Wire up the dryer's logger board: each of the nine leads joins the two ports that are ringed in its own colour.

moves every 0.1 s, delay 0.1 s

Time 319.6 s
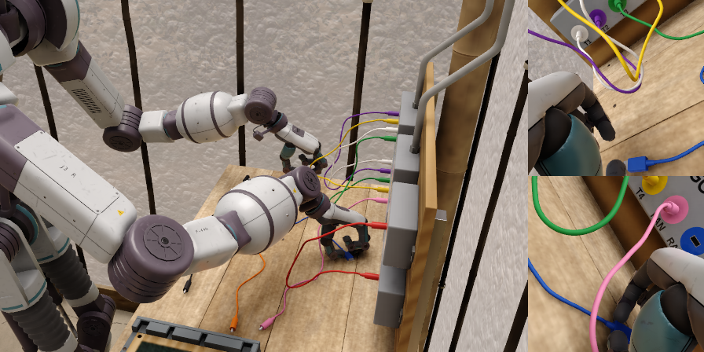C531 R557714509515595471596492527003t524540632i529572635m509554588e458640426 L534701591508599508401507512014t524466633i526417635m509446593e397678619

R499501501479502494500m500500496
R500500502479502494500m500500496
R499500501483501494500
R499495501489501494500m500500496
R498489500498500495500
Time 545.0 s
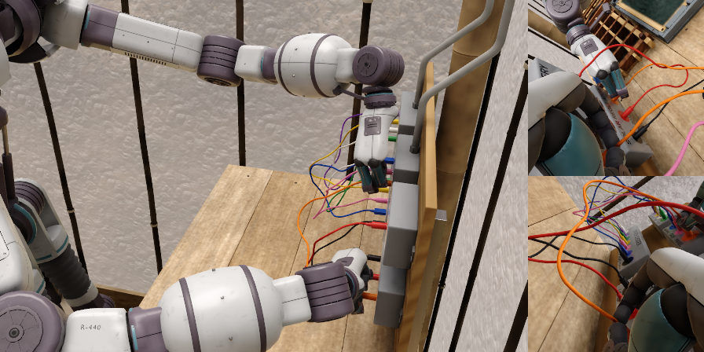C531 R552686446544588519521469593000t527548632i528567634m509556578e420643382 L564648490531595505533484593000t528453632i528434634m509444579e479612581

R502499500t498503497i500498497m500499506e497494493 L501500499t497496497i500502497m500501506
R501499500t497491501i498510500m500499507e498495494 L501500499t497508501i498489500m500502510
R500499500t497486502i494515500m500498510 L501500500t497513502i498484500m500500508
R498495499t496485503i497515501m500499509 L499496499t496514503i497484501m500500504
R494491498t498491501i498508501m500500507 L496492499t498509501i499492501m500500505
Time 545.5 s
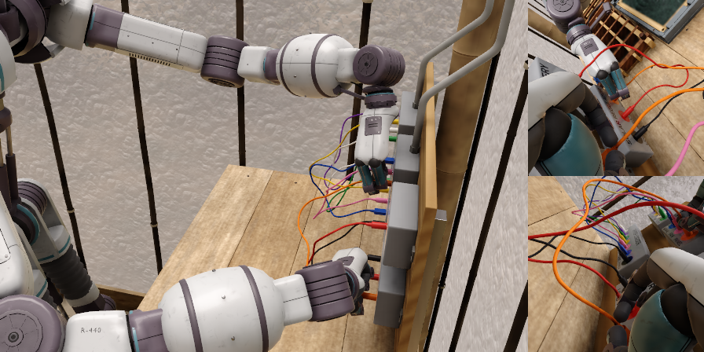C531 R553685446544588519522469593008t525538633i527578635m509554588e419642380 L564647490530595505533484593008t525462633i526421635m509446588e479612583

R486483493t500498499i499502500 L490484500t500502499i500499500e501494508
R477477489 L484478502t500499499i500501500e500493513
R465474485i500499500 L476474503e498495518
R456475485t500501500 L470475503t500499500
R448479491 L474480503
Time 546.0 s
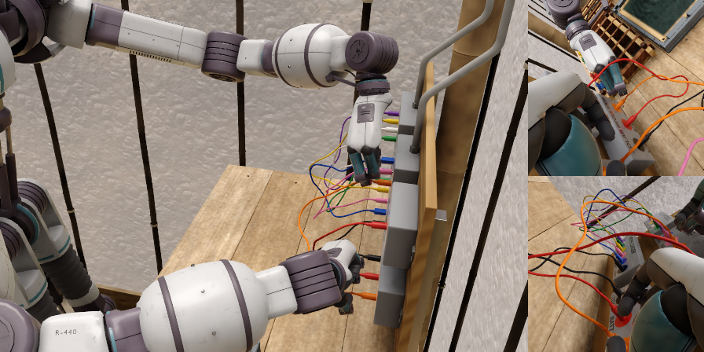C531 R541676441544588519522469593015t524533633i526583635m509554593e407635369 L556638491531595506533484593014t524467633i526417635m509446593e478610590

R446481499 L482486502
R445483506e460472470 L492493501
R446483509500498501500e464468472
R447482513500497501500e467467476
R449480516501496500500e471468480
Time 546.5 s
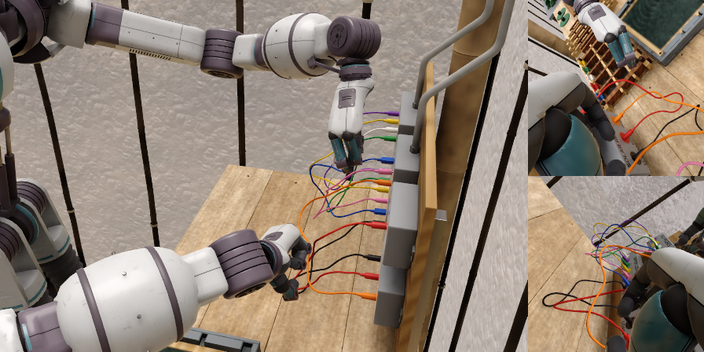C531 R514667443544588519521470593014t524534633i526582635m509554593e388621354 L550634492530595506533484593014t524466633i526417635m509446593e478611593

R451478518501495500500
R454480518501495501500
R467483515500496501500
R480488510500497500500
R491496505
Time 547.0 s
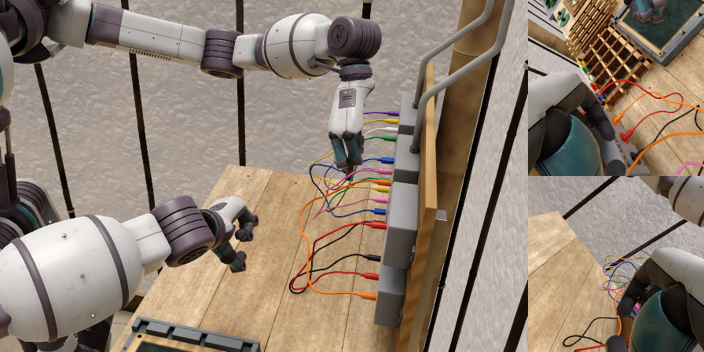C531 R493657451542588521515470594014t524534633i526582635m509554593e379607348 L550633492530595506533484593014t524466633i526417635m509446593e478610593

R497499501
hold
hold
hold
Le499505496
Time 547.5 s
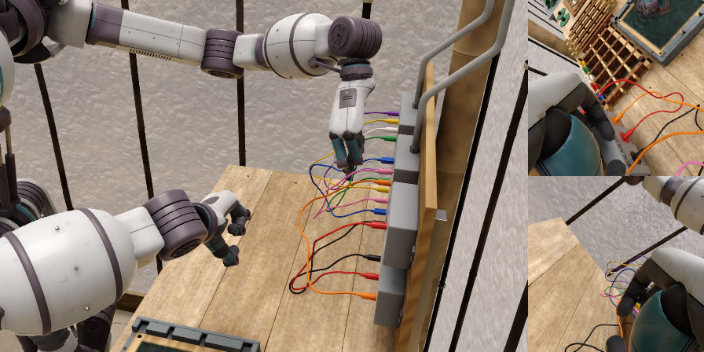C531 R491656452542588522514469594014t524534633i526582635m509554593e378607348 L550633492530595506533484593014t524466633i526417635m509446593e478610593

L500500499e497516488
Le495525481
Le493528477
Le493527476
Le493525474
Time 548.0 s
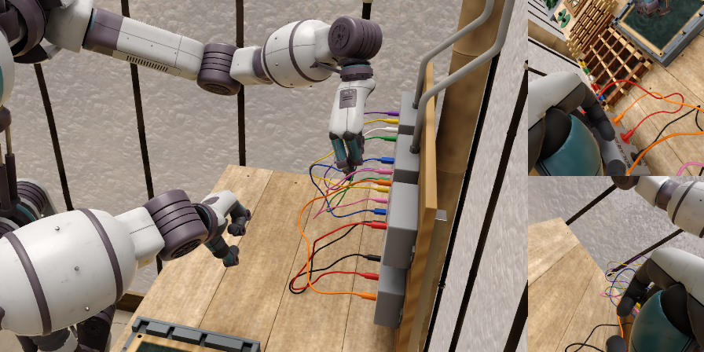C531 R492656452542588522514469594014t524534633i526582635m509554593e378607348 L550633491530595505533485593014t524466633i526417635m509446593e475621584

L499502500e493523474
Le495514482
hold
hold
hold
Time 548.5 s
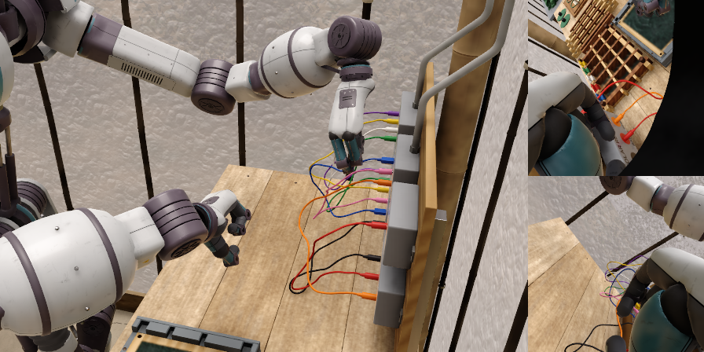C531 R492656452542588522514469594014t524534633i526582635m509554593e378607348 L550634491530595505533484593014t524466633i526417635m509446593e473628577

hold
hold
R502500509t500496500i500504500 L497496499499498500500t500504500i500496500e500499504
R505501520t500495500i499505500 L494494500499495500500t500505500i499495500e500499511
R508503537501502502500 L490495504498489499500e496503521
R510505546502505503500 L488501508496484499500e491512525
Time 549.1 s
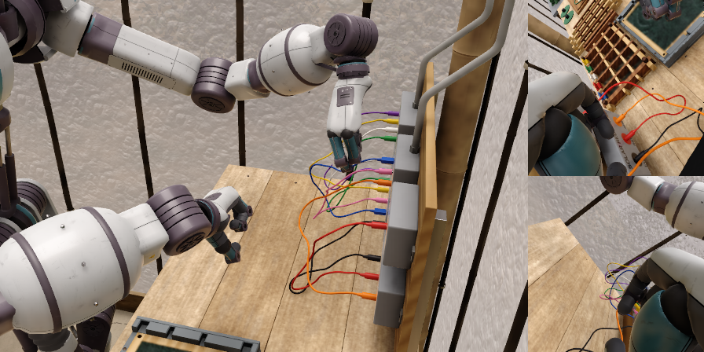C531 R493657459541588522515469594020t524530633i525587635m509554593e383614351 L548632492530595507526485595020t524470633i525413635m509446593e473628581

R506507539503510505500 L488504511495481499500
R499509522504514507500 L488505513495480499500
R492508503505517509500 L488505513496480498500
R489508493506518509500 L487506511496480498500
R488509489505518509500 L488507512496480498500
